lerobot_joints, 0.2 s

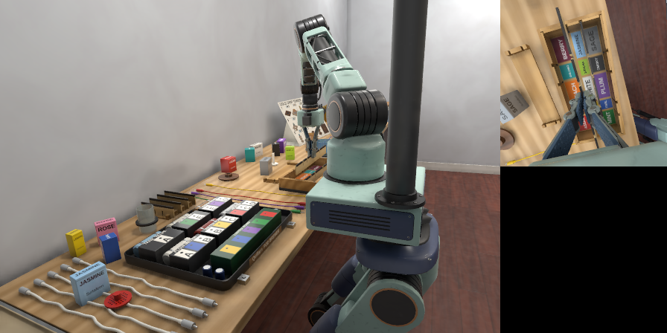R joints 51 50 -18 76 16 55 23, 310 -537 876, -1 -2 -100, -100 8 1, 3. Torso joints 343. Base. Camera -122 798 1235, 46 -84 -28, -88 -46 -7
{"j1.pos": 51.3, "j2.pos": 50.4, "j3.pos": -17.9, "j4.pos": 75.7, "j5.pos": 15.5, "j6.pos": 55.4, "j7.pos": 22.6, "grip.pos": 2, "t1.pos": 343.2, "forward.pos": 0.0, "left.pos": 0.0, "turn_left.pos": 0.0}

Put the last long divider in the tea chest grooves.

{"j1.pos": 51.8, "j2.pos": 51.3, "j3.pos": -17.5, "j4.pos": 75.1, "j5.pos": 16.0, "j6.pos": 55.6, "j7.pos": 22.7, "grip.pos": 0, "t1.pos": 343.3, "forward.pos": 0.0, "left.pos": -0.1, "turn_left.pos": 0.0}
